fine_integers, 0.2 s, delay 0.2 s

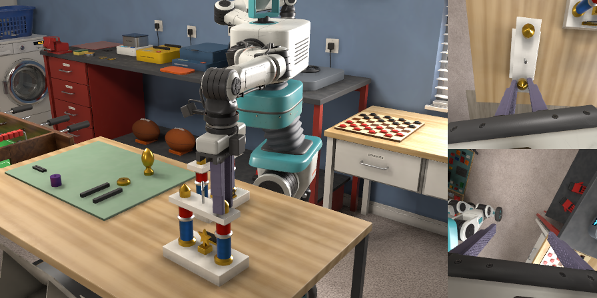R 138 -507 1093, 0 0 -100, 0 -100 0, 128. L -123 791 1026, 0 0 -100, -7 -100 0, 25. Base. Camera -508 1646 1506, 38 -85 -35, -92 -40 -1
13819,-50671,109296,-31414,-1,1,12800,-12298,79067,102609,31373,-1103,7,2545,0,0,0

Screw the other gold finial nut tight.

13846,-50628,109289,-31416,-1,1,12800,-12337,79159,102609,30861,-5729,4,1745,1,2,0
